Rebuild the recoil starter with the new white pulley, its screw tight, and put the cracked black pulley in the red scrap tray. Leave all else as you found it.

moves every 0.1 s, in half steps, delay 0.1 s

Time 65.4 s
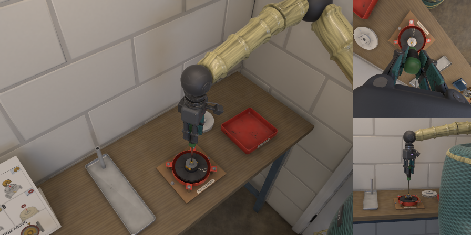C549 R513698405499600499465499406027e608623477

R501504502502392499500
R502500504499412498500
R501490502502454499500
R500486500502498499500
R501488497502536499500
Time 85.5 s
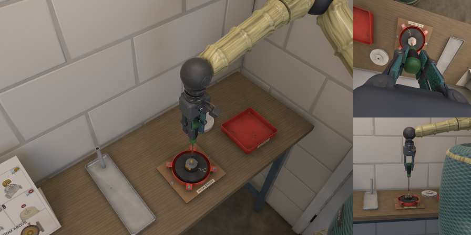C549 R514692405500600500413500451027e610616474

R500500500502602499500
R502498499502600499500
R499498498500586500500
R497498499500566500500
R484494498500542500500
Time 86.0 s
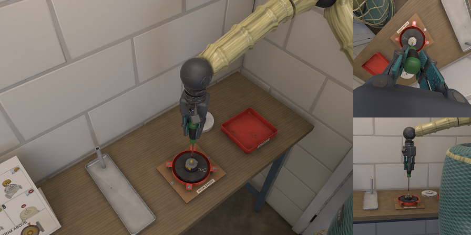C549 R513692405500600499406501535027e611606469

R467488495500524500500
R440482494502522499500
R416476493503526501500
R401472493501530502500
R395472496501534502500
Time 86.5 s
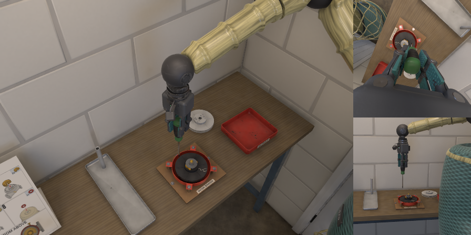C549 R499687404501600500420501559027e603603461

R393474501501536502500
R392478502501536502500
R391480505501536502500
R391482506501536502500
R393484510501536502500
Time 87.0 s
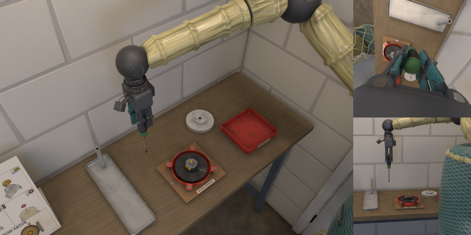C549 R470681405501600500444501583027e583605445

R394484512501538502500
R393486514501538502500
R395490515503536501500
R406494515503532501500
R417496515503530503500
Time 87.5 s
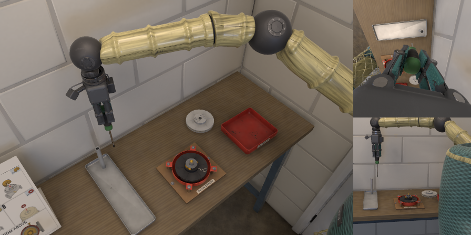C549 R441677408501600499475501597027e562617426

R434496514503524503500
R450496511501518502500
R470498507501512502500
R488500503
hold
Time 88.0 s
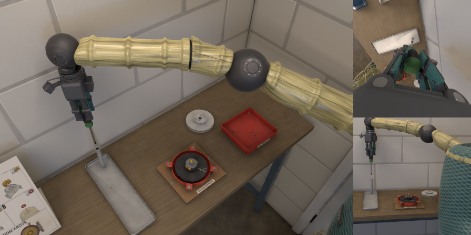C549 R427677411500600499493501600027e547633407

hold
hold
R499508498
R500516500
R503528501
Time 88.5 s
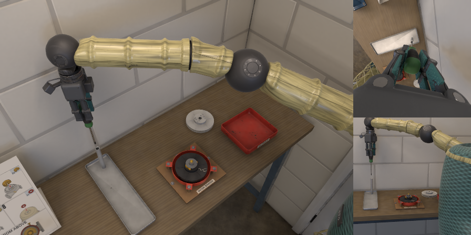C549 R427678411500600500493500600027e547633407

R503538501
R502552499
R501562497
R501576497
R502584499
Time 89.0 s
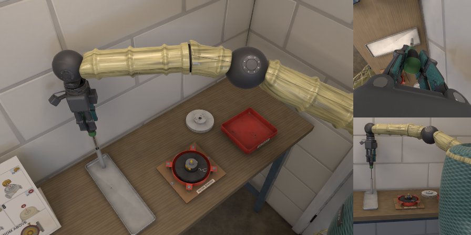C549 R428691411500600500492500600027e548635412

R502578499e497520512
R501564497
R501540497
R500522500
hold
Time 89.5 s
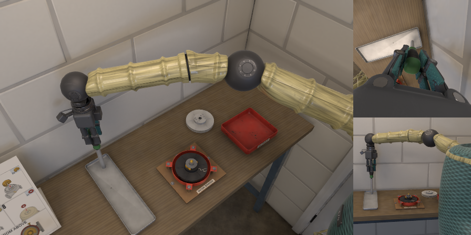C549 R428708411500600500492500600027e548641415

hold
hold
R501498497
R502500499500500500529
R500500500
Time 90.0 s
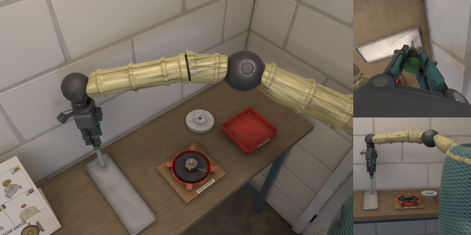C549 R428709411500600500492500600027e548641415

hold
hold
hold
hold
hold
R502484499
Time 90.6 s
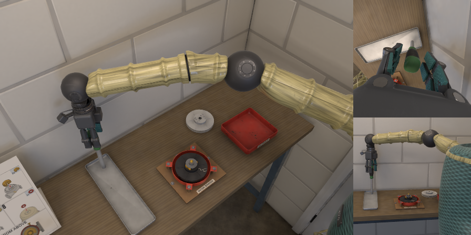C549 R428709411500600500493500600057e548642415

R502464499
R501438497500502500500
R504424494498504501500
R508430488492508506500
R516444482486514508500
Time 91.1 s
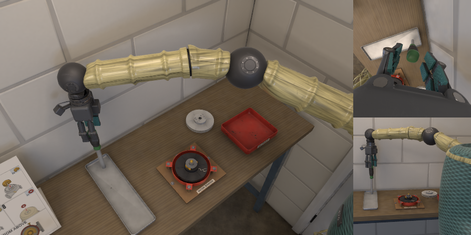C549 R428698410499600499494501600057e549637414

R524462476483520510500
R528474470480522515500
R533480466479524518500
R540482467478524520478
R547484468479522522500e580444576
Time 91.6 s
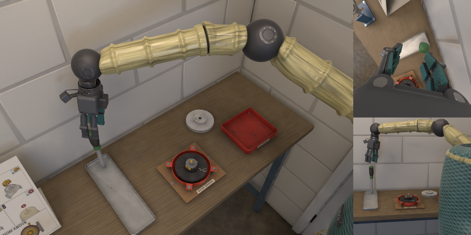C549 R434688403486598486511516598057e561623429

R557488471480520524500
R567496473485516526500
R577506477490512531500
R587514484492506532500
R594522489498500531500
